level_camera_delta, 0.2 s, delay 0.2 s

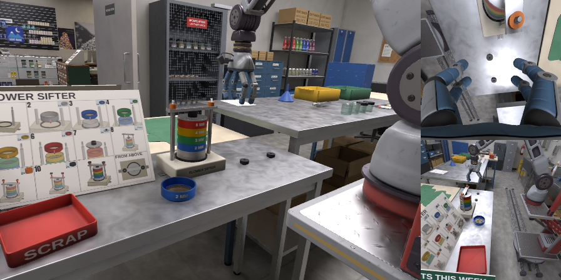R 103 130 937, 0 100 0, -48 0 88, 80, tips 19 -48 147, 18 48 146, -18 48 147, -18 -48 146. Base. Camera 382, 2 29 96, 100 -6 0

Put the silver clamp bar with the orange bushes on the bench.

R408460466500492500501t500500500i500500500m500500500r500500500 B500500500
